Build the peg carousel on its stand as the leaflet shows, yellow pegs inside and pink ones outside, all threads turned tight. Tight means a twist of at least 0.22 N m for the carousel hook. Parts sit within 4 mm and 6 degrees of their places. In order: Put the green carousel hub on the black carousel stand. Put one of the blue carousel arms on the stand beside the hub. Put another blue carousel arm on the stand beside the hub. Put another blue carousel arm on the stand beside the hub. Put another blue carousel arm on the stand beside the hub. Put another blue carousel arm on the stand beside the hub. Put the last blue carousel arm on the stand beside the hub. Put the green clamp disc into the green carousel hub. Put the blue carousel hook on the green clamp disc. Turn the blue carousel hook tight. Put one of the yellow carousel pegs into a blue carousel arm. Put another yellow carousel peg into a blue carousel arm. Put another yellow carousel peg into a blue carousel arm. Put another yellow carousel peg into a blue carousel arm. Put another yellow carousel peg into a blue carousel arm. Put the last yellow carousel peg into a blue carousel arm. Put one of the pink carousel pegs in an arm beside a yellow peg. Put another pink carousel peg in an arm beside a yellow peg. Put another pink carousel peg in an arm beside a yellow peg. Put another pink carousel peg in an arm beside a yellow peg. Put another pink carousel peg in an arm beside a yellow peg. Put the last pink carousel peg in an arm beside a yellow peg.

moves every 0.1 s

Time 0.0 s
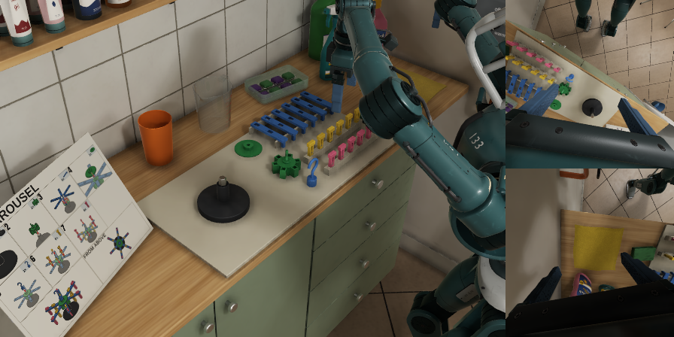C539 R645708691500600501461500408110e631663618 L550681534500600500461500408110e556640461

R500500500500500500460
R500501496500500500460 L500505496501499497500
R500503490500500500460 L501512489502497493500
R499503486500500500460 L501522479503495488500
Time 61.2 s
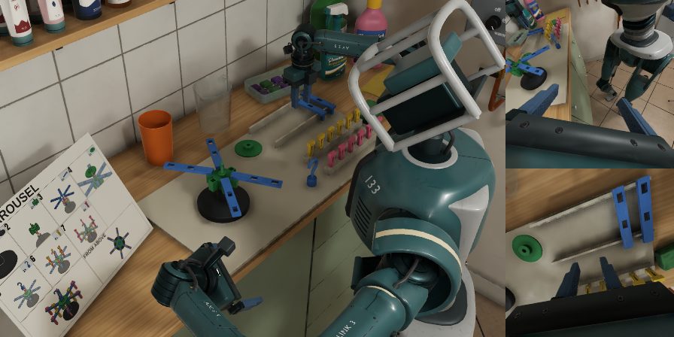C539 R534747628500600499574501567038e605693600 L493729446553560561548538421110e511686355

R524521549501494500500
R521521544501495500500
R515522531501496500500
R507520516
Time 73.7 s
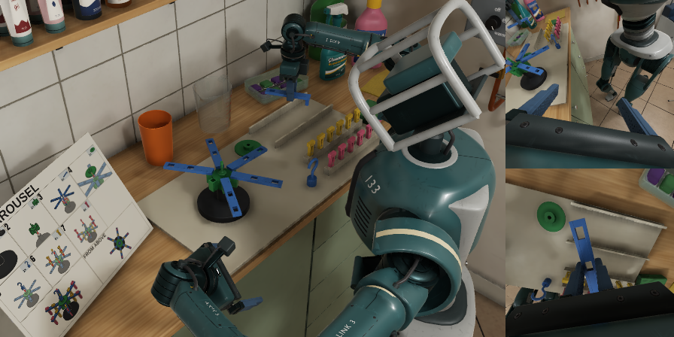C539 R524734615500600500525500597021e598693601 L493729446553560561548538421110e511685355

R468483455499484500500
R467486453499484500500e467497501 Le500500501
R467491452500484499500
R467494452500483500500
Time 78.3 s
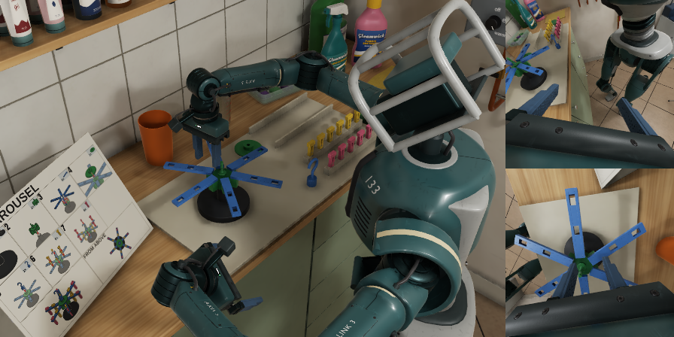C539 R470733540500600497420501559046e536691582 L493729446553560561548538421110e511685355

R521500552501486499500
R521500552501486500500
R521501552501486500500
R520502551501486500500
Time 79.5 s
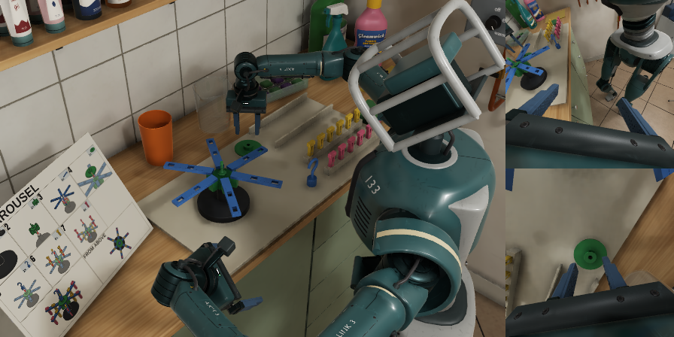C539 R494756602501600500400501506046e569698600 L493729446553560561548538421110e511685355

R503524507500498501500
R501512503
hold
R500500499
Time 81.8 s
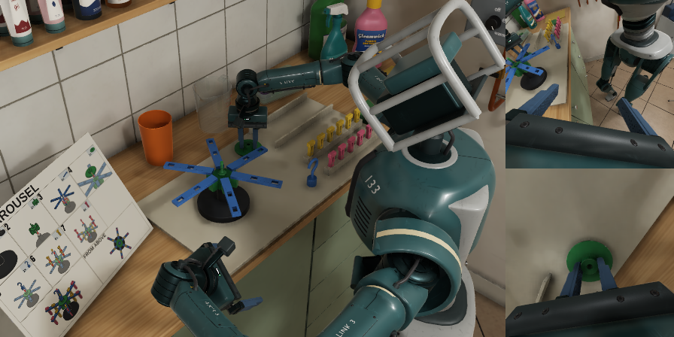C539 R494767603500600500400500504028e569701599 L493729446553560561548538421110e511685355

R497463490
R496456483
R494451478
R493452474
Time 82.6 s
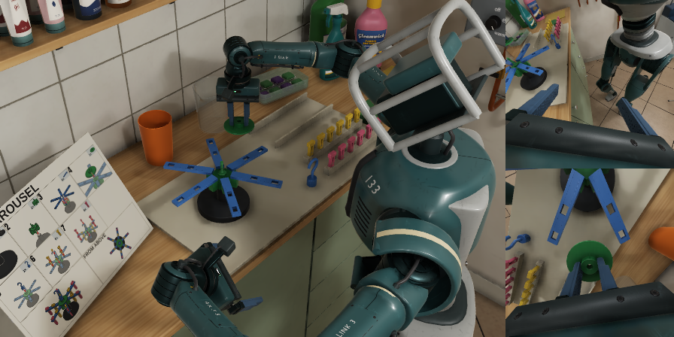C539 R488732579500600500400500504028e560691597 L493729446553560561548538421110e511685355

R486493446
R486498446
R486500446
R487501449
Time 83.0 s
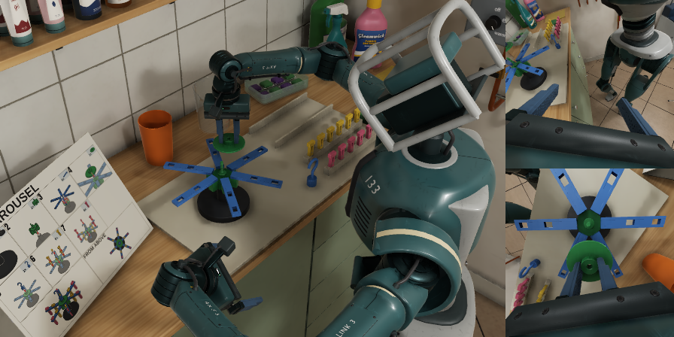C539 R483730558501600500400501504028e547690590 L493729446553560561548538421110e511685355

R490503461499500500500
R493504474
R496503487
hold
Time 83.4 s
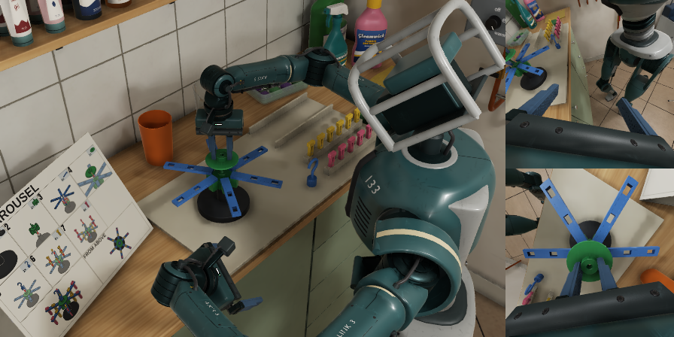C539 R479731542501600499400501504028e539691585 L493729446553560561548538421110e511685355

hold
hold
hold
R500499500500500501500
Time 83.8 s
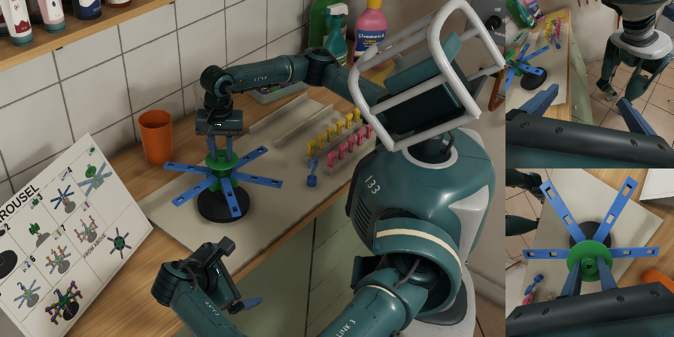C539 R479731542501600499400501504028e539691585 L493729446553560561548538421110e511685355

R500500500
R500503500
R500507500
R500513500
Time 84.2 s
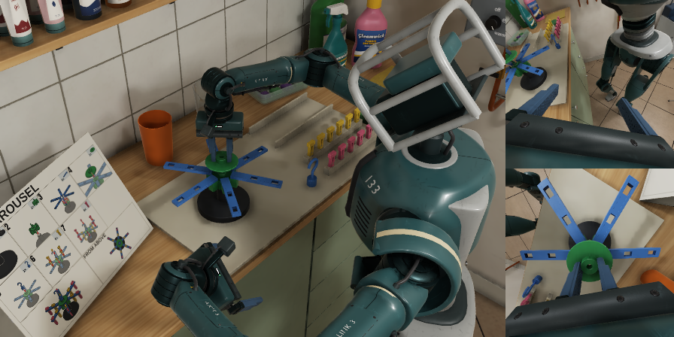C539 R479733542500600499400500504028e540691585 L493729446553560561548538421110e511685355

R500518500
R500516500
R500512500
R500508500
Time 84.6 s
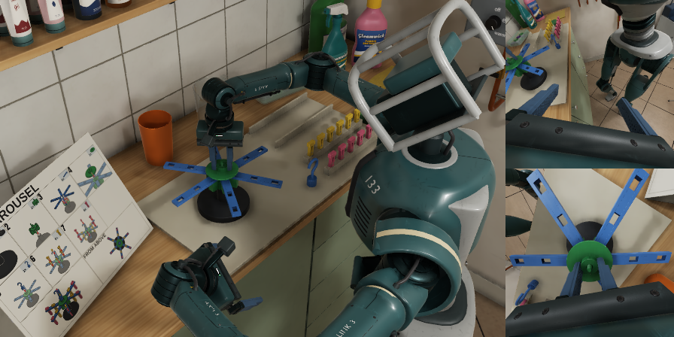C539 R479740542500600499400500505028e540694585 L493729446553560561548538421110e511685355

R501506500
hold
R500501500
hold
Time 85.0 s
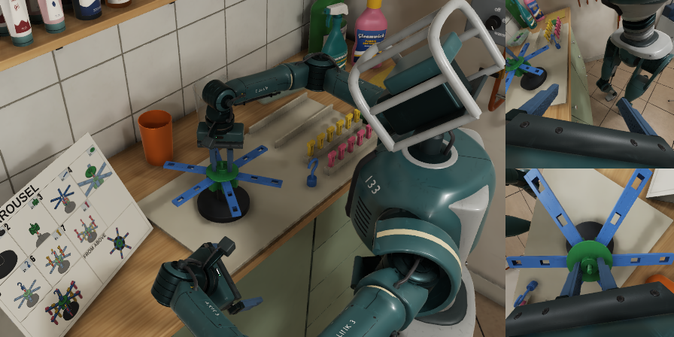C539 R479741542500600499400500505028e540695585 L493729446553560561548538421110e511685355

hold
R500501500500500500518
hold
hold
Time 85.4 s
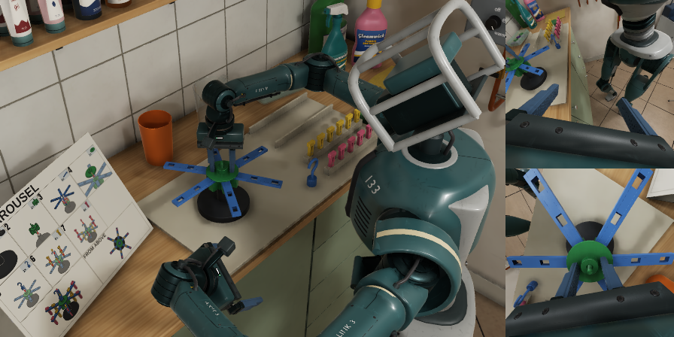C539 R479741542500600499400500505043e540695585 L493729446553560561548538421110e511685355

hold
hold
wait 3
R500487500
R503476501500501500500
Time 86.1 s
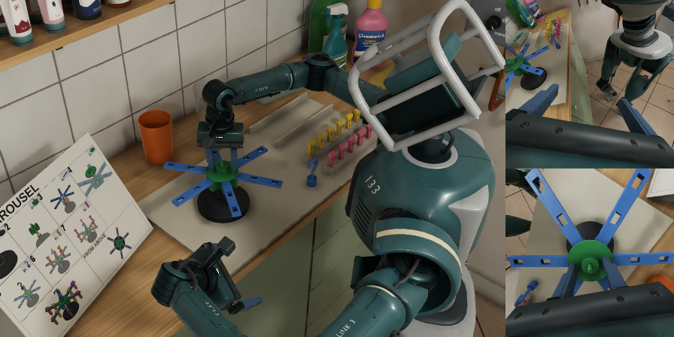C539 R479739542500600499400500505046e540694585 L493729446553560561548538421110e511685355

R517476506500506500500
R534482512500512500480
R548491517500516500500e539495524
R555500519500518500500e549499526
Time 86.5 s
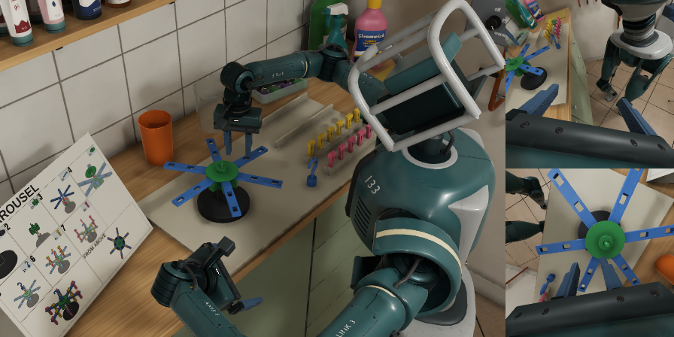C539 R492731547499600500402499520034e551691593 L493729446553560561548538421110e511685355

R557504519500519499500e553502523
R558505520500519499500e558501519
R558508520500519499500
R557512520500519499500
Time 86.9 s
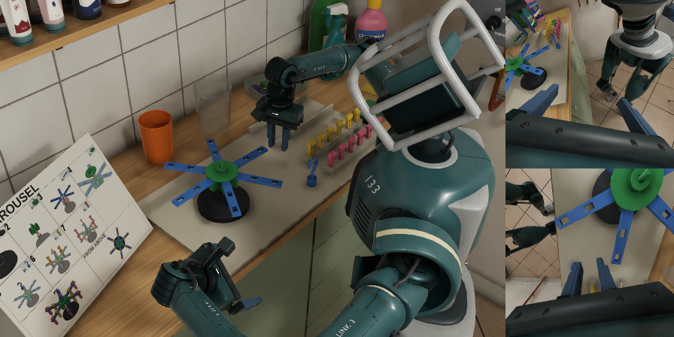C539 R518733556499600500412499548026e577692601 L493729446553560561548538421110e511685355

R553518518500518499500
R547523516500516498500
R532525511500510498500
R517522505500505499500
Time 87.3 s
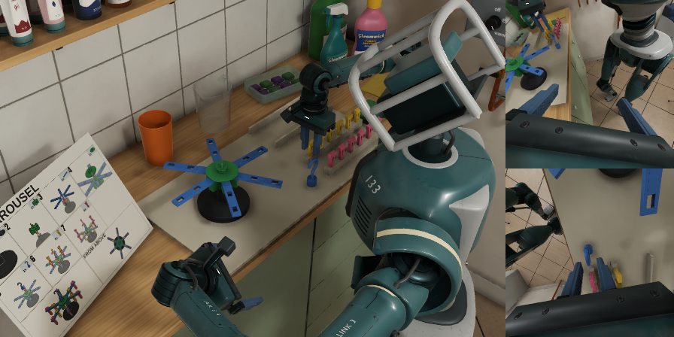C539 R537743563500600500425500566026e602692601 L493729446553560561548538421110e511685355

R507513502
R502504501500501500500
hold
hold
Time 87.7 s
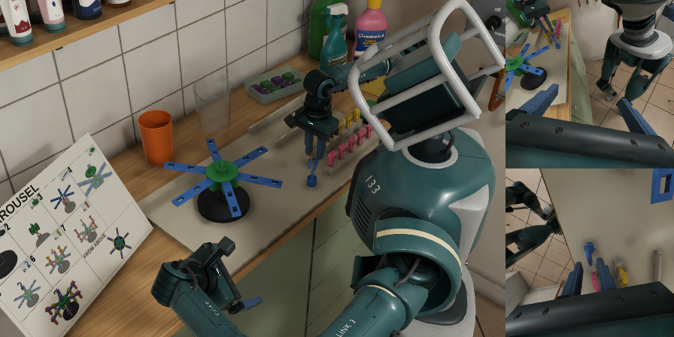C539 R539746563500600500427501568026e605692600 L493729446553560561548538421110e511685355

R500511499500499500500
R500523499
R500529499
R500530500
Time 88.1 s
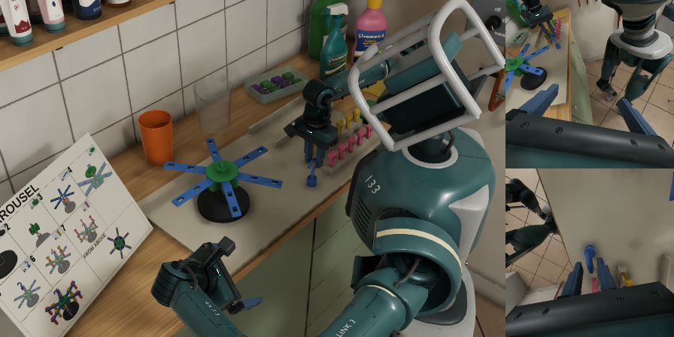C539 R539754563501600500426501567026e604693601 L493729446553560561548538421110e511685355

R500528500
R500523500501500500500
R500513500
hold
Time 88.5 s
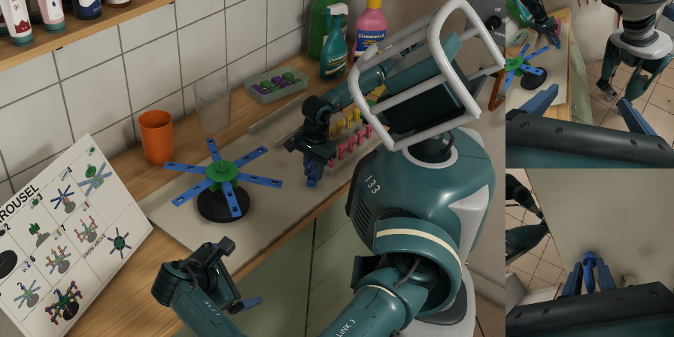C539 R539764563501600500426501567026e602694601 L493729446553560561548538421110e511685355

R500500500
R500500500500500500474
hold
hold
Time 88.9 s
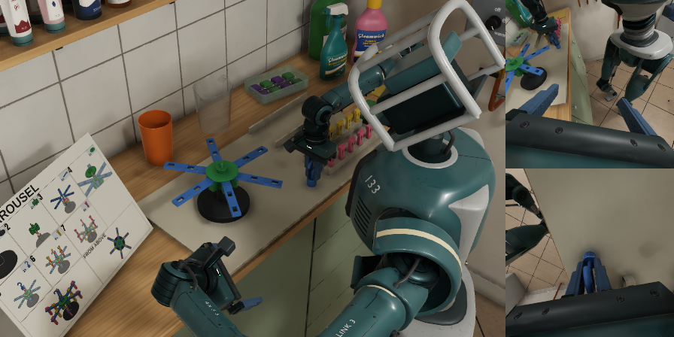C539 R539764563501600500426500567013e602694601 L493729446553560561548538421110e511685355

hold
hold
hold
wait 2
R500487500
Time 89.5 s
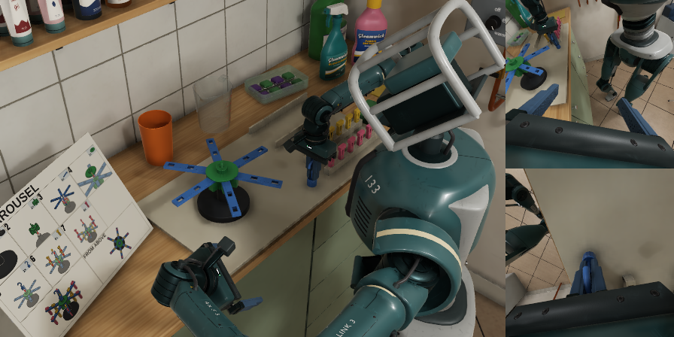C539 R539764563501600500426501567007e602694601 L493729446553560561548538421110e511685355

R498474499500498500500
R492463497499489500500
R483455495499481500500
R476451492500474500500
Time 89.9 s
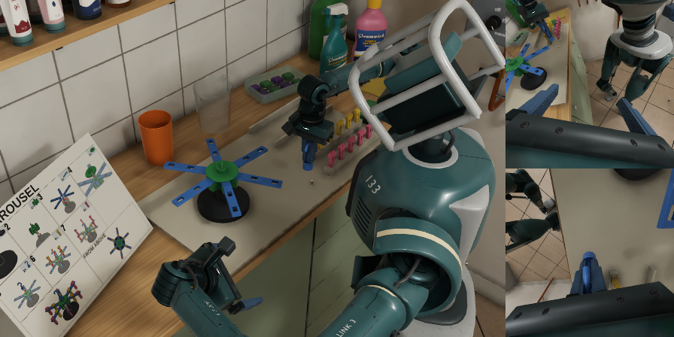C539 R534746561500600500414500550007e599693601 L493729446553560561548538421110e511685355

R473451491501469500500
R471456490500467500500e458492501 Le500501500
R470462490500465500500e457488497
R469473490501465500500
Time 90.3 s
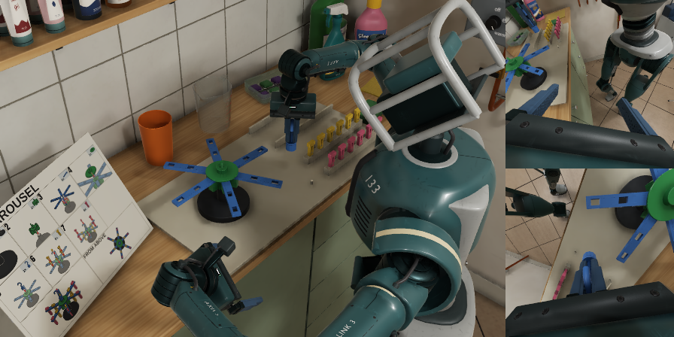C539 R521727557500600501400500501007e582690602 L493729446553560561548538421110e511685355

R469484490500465500500
R469492490500464500500
R470498490500465500500
R470500490500465501500
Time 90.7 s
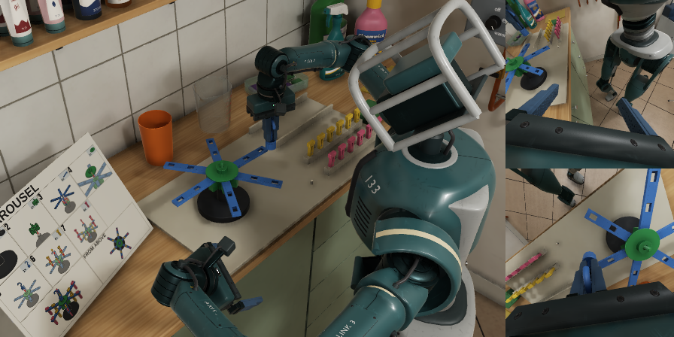C539 R507724552500600501414500449007e566689599 L493729446553560561548538421110e511685355

R470500490500465501500
R470500490500464501500
R470500490500465501500
R470500490500465501500e475498487
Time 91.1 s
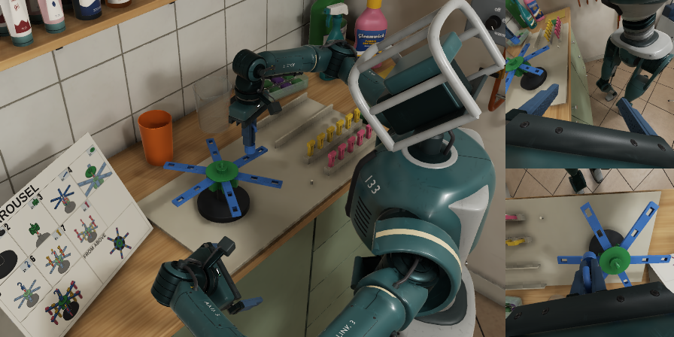C539 R494724547499600500453499412007e553690594 L493729446553560561548538421110e511685355

R470500490500464501500e476495486
R470500490500465501500
R473501491500468501500
R479503493500475501500
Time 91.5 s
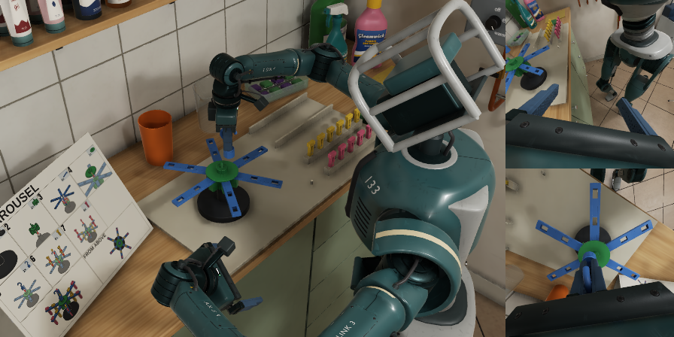C539 R482725543498600499502499400007e543689587 L493729446553560561548538421110e511686355

R486505495500483500500
R493504497500491500500
hold
hold
hold
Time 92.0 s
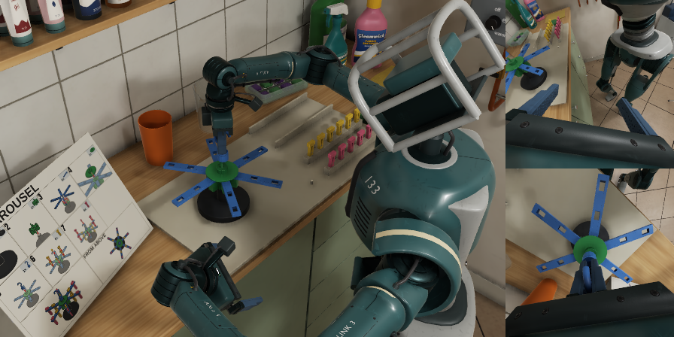C539 R479726542498600499514499401007e540690585 L493729446553560561548538421110e511686355

R498500499501500500500
R497501498502500501500
R498504498502500501500
R499506499501500500500
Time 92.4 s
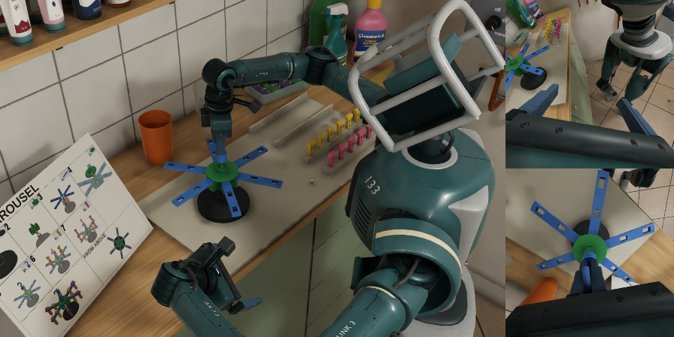C539 R478727541497600501514501401007e539690584 L493729446553560561548538421110e511686355

R500507500
R500507500
R500506501
R500505501
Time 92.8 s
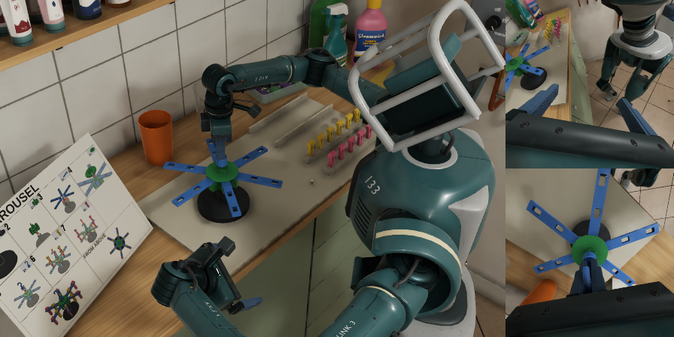C539 R478730541498600501514502401007e539691584 L493729446553560561548538421110e511686355

hold
hold
hold
R500501501501510500500
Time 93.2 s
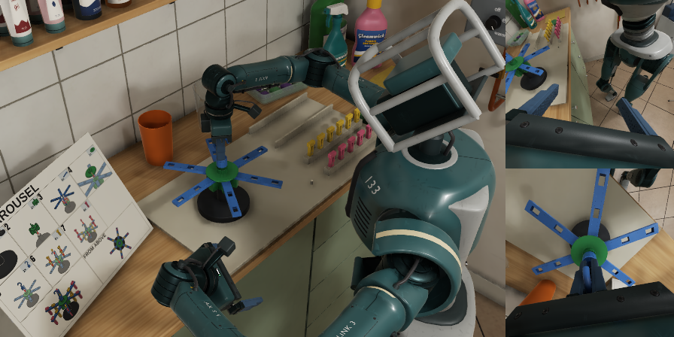C539 R478730541498600500512501401007e539691585 L493729446553560561548538421110e511686355

R500501501501521500500
R500502501501534500500
R500502501501545500500
R500502501501552500500
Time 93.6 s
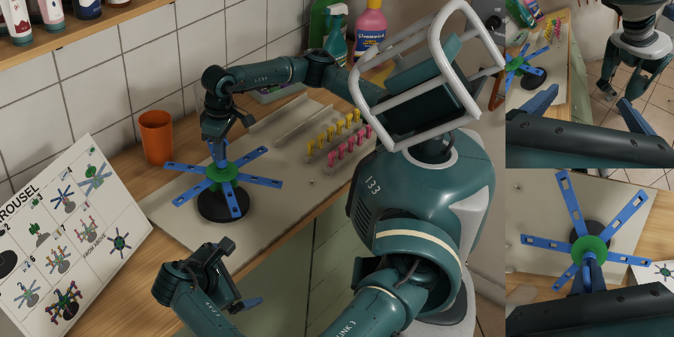C539 R478730541498600502457501410007e539691584 L493729446553560561548538421110e511686355

R500502501500556500500
R501502501500556500500
R501502500500556499500
R500502500501557499500
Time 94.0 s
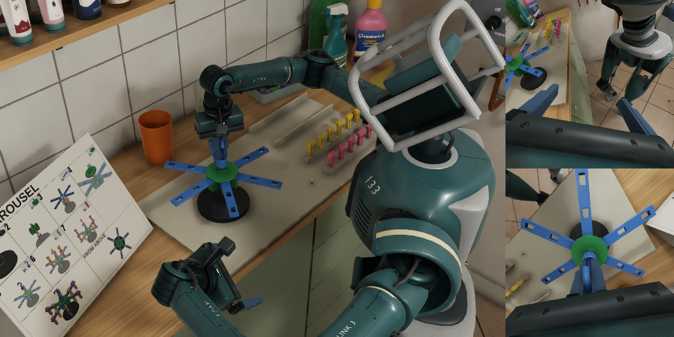C539 R478730542501600502404501474007e538692584 L493729446553560561548538421110e511686355

R501501500501557499500e499497499
R501502500500556500500
R501502499500557500500
R500502499500556500500
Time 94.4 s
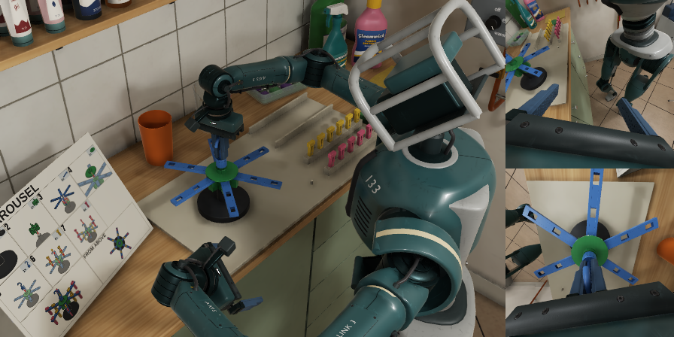C539 R479730542502600501418501557007e538691584 L493729446553560561548538421110e511685355

R500501499500555500500
R499501499500556500500
R499501499499556500500
R499501499499556500500
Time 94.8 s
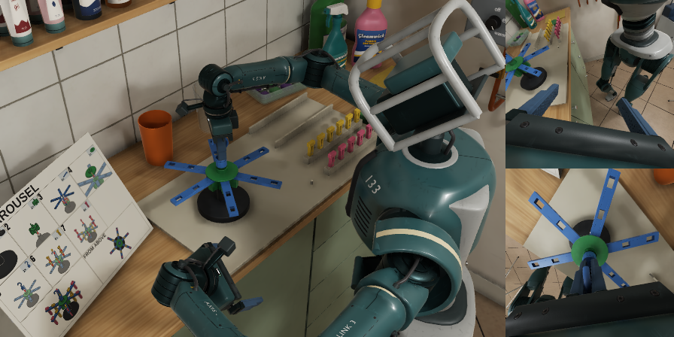C539 R479730542503600499489502599007e538691584 L493729446553560561548538421110e511685355

R499501499500556501500
R498501499500555501500e504497503
R498501499500556501500
R498501499500556501500
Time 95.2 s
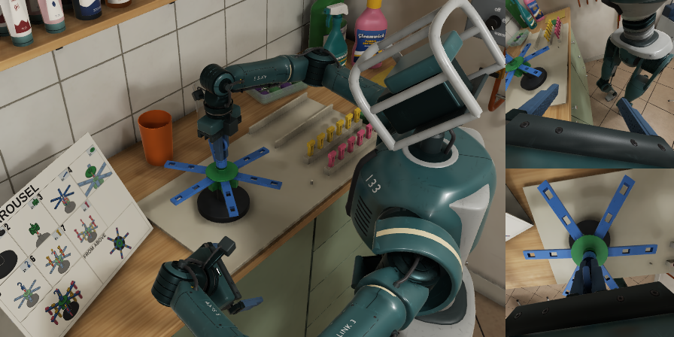C539 R479730541501600498568501573007e539691584 L493729446553560561548538421110e511685355

R497501500500556501500
R497501500500555501500
R498501501500555501500
R498501501500553502500
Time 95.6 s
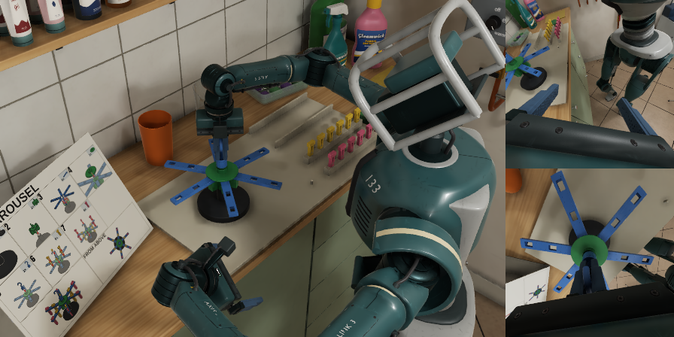C539 R478730541499600497600501498007e540691585 L493729446553560561548538421110e511685355

R498501501501548501500
R498501501501537501500
R498501501501524501500
R499501502500513501500
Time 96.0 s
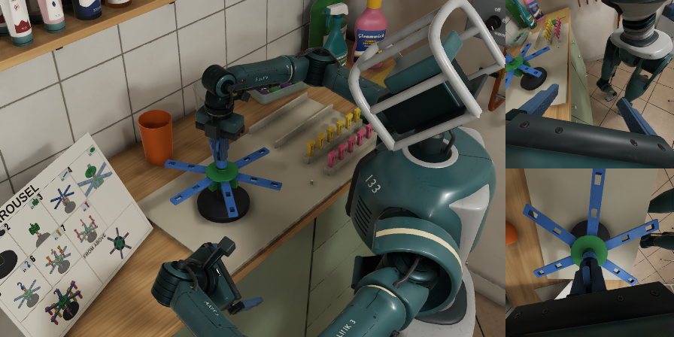C539 R478730541498600499587501451007e540691585 L493729446553560561548538421110e511685355

hold
hold
R499501501
R499501501501498501540
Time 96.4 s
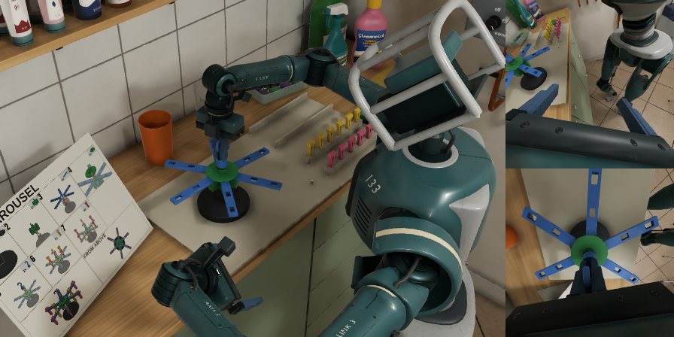C539 R478730541498600498586501450008e540691585 L493729446553560561548538421110e511685355

R499501501501492501540
R499501501500485501540
R500501500500477500534
R501501499501468500500
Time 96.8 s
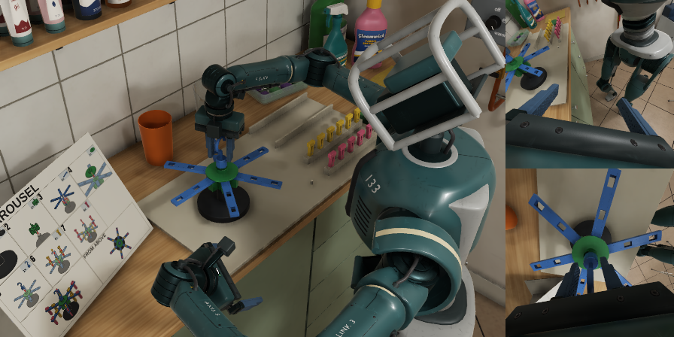C539 R478731541498600498597501476043e540691585 L493729446553560561548538421110e511685355

R500500499501459500500e499497499
R500500500500454500500
R500500500500450500500
R501500501500447500500
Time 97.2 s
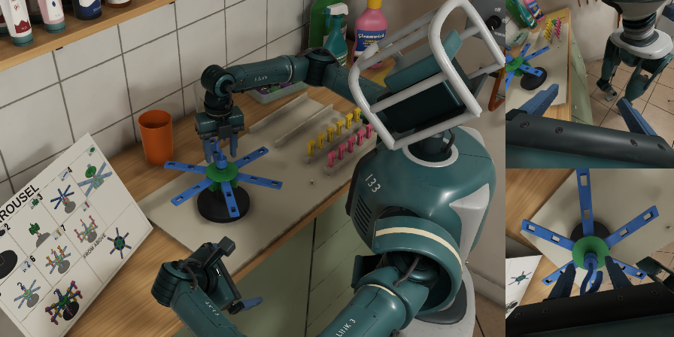C539 R478731541499600498589502546055e540691585 L493729446553560561548538421110e511685355

R501499500500447500500
R500500500501446500500
R500500500501446500500
R500500500500447500500
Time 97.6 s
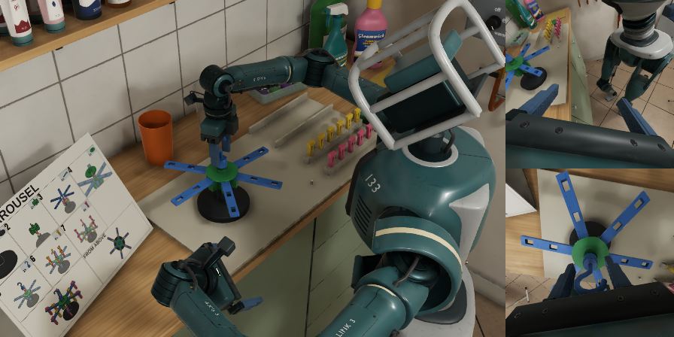C539 R478731541501600499526501597055e539691584 L493729446553560561548538421110e511685355

R500500500500446500500
R500500501500447500500
R500500501500449500500
R500500500500452501500
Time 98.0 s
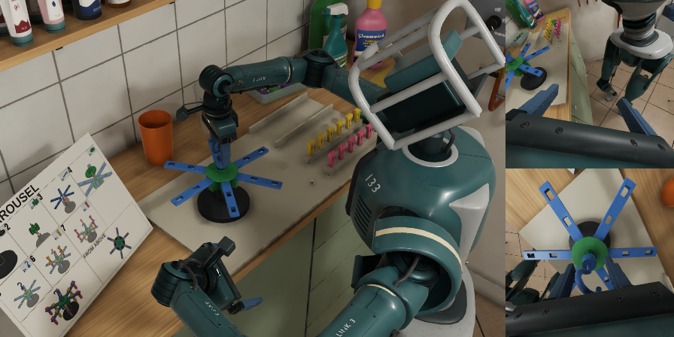C539 R478731541501600500449501586055e538691584 L493729446553560561548538421110e511685355

R500500500500459501500
R500500500500466500471
R500500500500475500500
R500500500500483500460
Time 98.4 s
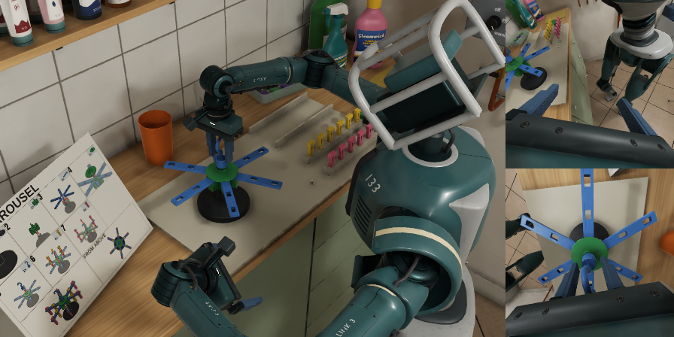C539 R478731541500600500416500554036e539692584 L493729446553560561548538421110e511685355

R500500500500492500460
hold
hold
hold
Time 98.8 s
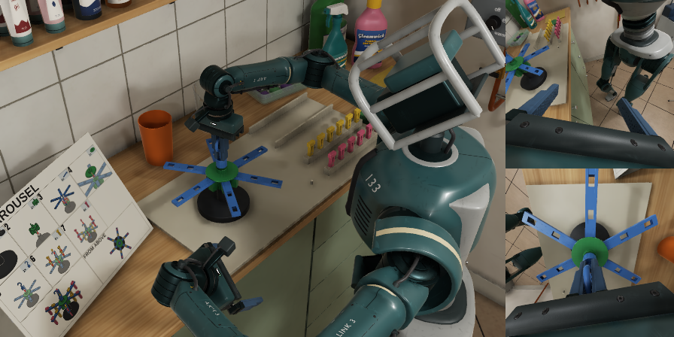C539 R478731541501600500413500550008e539692584 L493729446553560561548538421110e511685355

hold
R500501501500502500500
R500501501500509500500
R500501500500519500500
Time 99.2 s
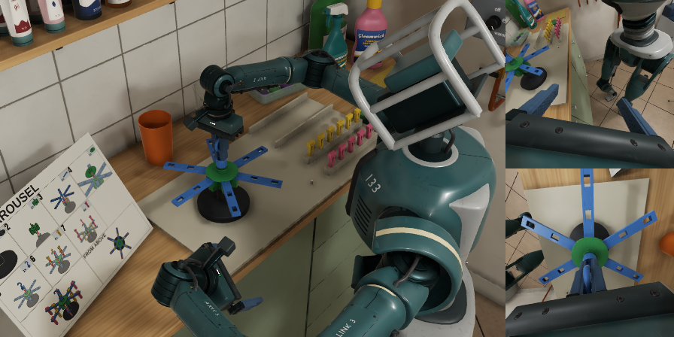C539 R478731541500600500419500558007e539692584 L493729446553560561548538421110e511685355

R500501500500533500500
R500501500500543500500e501497500
R499501500500549500500
R499501500500553500500
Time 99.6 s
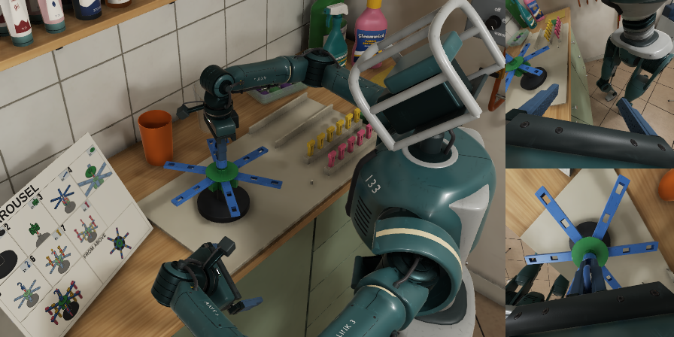C539 R478731541500600500464500593007e539691584 L493729446553560561548538421110e511685355

R499501500500555500500
R500501500500554500500
R500501500500554500500
R499501500500554500500
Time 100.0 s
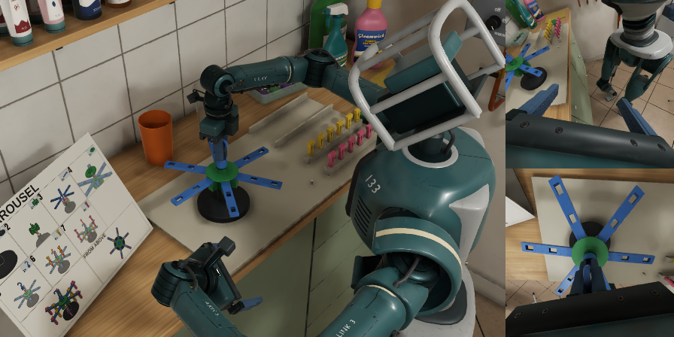C539 R478731541500600499554500584007e539691584 L493729446553560561548538421110e511685355

R499501500500555500500
R499501500500554500500e501497501 Le500501500
R499501500500555500500
R499501500500555501500
